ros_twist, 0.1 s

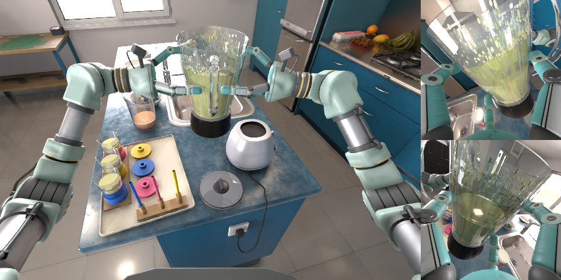R 594 -55 408, 26 97 -1, 96 -26 -10, 122, tips 0 -80 145, 50 44 145, -48 37 146. L 597 48 407, 21 -98 -6, -97 -21 8, 120, tips 0 80 145, 46 -44 146, -50 -36 146. Base. Head 0 43. Camera 112 0 643, 73 0 -69, 0 -100 0

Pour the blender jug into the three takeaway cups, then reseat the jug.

right_twist: {linear: {x: 0.000, y: 0.000, z: 0.000}, angular: {x: 0.00, y: 0.00, z: 0.00}}
right_gripper: {position: 0.107}
right_thumb: {thumb_x: 0.000, thumb_y: 0.000, thumb_z: 0.000}
right_index: {index_x: 0.000, index_y: 0.000, index_z: 0.000}
right_middle: {middle_x: 0.000, middle_y: 0.000, middle_z: 0.000}
left_twist: {linear: {x: 0.003, y: -0.004, z: -0.001}, angular: {x: 0.00, y: 0.00, z: 0.00}}
left_gripper: {position: 0.106}
left_thumb: {thumb_x: 0.000, thumb_y: 0.000, thumb_z: 0.000}
left_index: {index_x: 0.000, index_y: 0.000, index_z: 0.000}
left_middle: {middle_x: 0.000, middle_y: 0.000, middle_z: 0.000}
cmd_vel: {linear: {x: 0.033, y: -0.295}, angular: {z: 0.16}}
head: {pan: 0.00, tilt: 0.00}
